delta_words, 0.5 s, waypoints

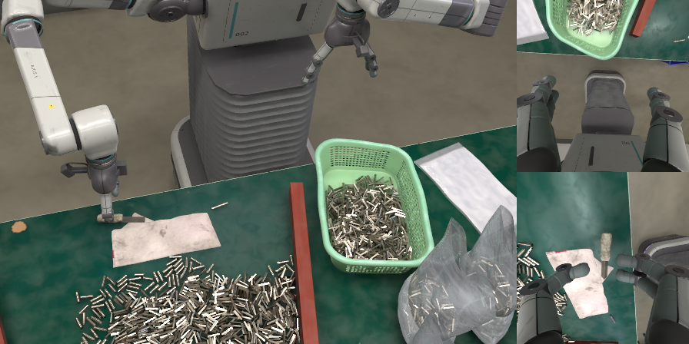R -264 1151 877, -1 100 0, -13 0 99, 33, tips 0 -26 130, 12 24 130, -12 24 130. L 218 944 1090, 0 100 0, -96 0 -28, 126, tips 0 75 145, 12 -74 147, -12 -74 147. Camera 1215, 4 76 65, 100 -5 0

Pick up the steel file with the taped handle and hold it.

R left 1 down 11 away 1 cw 1t500500500i500500499m500500499 L right 0
